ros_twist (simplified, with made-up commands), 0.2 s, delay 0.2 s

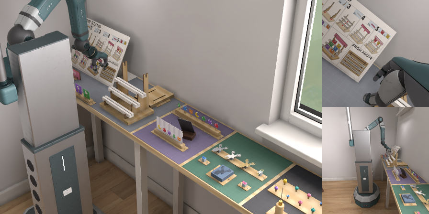R 143 -449 983, 11 -4 -99, 0 -100 4, 22, tips 16 21 125, 15 73 126, 6 43 74. Base. Camera -1823 873 2245, 63 -56 -54, -67 -74 -1

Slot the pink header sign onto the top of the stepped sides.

twist: {linear: {x: 0.000, y: 0.000, z: 0.000}, angular: {x: 0.00, y: 0.00, z: 0.00}}
gripper: {position: 0.022}
thumb: {thumb_x: 0.000, thumb_y: 0.000, thumb_z: 0.000}
index: {index_x: 0.000, index_y: 0.000, index_z: 0.000}
middle: {middle_x: 0.000, middle_y: 0.000, middle_z: 0.000}
cmd_vel: {linear: {x: 0.267, y: 0.000}, angular: {z: 0.00}}
